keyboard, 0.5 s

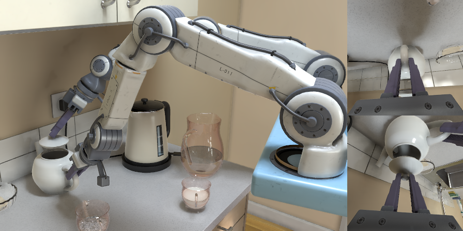R -341 405 991, -62 78 -11, 18 0 -98, 19. L -271 505 915, -49 71 51, -72 0 -70, 17. Camera 594, 1 33 94, 100 -3 0

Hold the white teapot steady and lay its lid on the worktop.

R> d50 f2 w11 k2 e7 l4 x19 L> x17
